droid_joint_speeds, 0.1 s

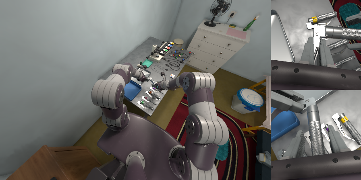R joints -27 46 18 88 113 23 39, 516 129 174, 33 56 -76, 86 -51 0, 54. L joints 20 9 90 42 73 38 64, 530 222 169, 53 -43 -73, -59 -80 4, 14. Torso joints 802. Camera 2 37 863, 45 27 -85, 52 -85 0

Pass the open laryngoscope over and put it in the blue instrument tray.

[0.00, -0.01, -0.01, 0.02, -0.03, -0.01, 0.02, 0.85, 0.00, 0.00, 0.00, 0.00, 0.00, 0.00, 0.00, 1.00, 0.000]
